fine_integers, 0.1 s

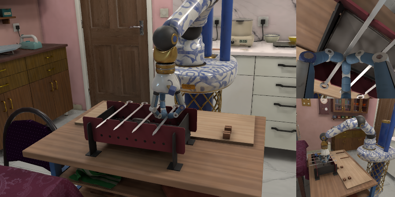R 618 64 120, 3 0 -100, 2 -100 0, 6, tips 0 -14 132, 8 6 132, -7 6 131. Base. Camera 1452 349 482, -88 -36 -32, -37 93 -4
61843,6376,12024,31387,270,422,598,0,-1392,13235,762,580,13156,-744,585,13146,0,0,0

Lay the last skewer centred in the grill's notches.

61867,6384,11959,31391,265,426,0,0,-1078,13042,601,310,13010,-622,411,13042,2,3,0
